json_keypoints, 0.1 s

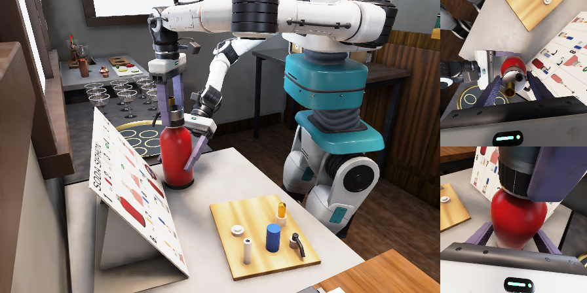R 525 107 816, 51 63 -59, 78 -63 0, 93. L 517 95 964, 0 0 -100, 45 89 0, 74. Base. Camera 488 972 1295, -11 -89 -45, -99 13 -2
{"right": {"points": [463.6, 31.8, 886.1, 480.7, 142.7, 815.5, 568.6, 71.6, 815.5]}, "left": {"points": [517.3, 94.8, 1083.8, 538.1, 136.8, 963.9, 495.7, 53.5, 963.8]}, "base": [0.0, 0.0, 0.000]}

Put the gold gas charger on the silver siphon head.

{"right": {"points": [464.1, 30.8, 886.9, 485.7, 138.6, 816.5, 565.4, 73.5, 816.5]}, "left": {"points": [517.2, 94.8, 1087.8, 538.2, 136.8, 967.9, 495.6, 53.5, 967.8]}, "base": [-0.1, -0.1, 0.000]}
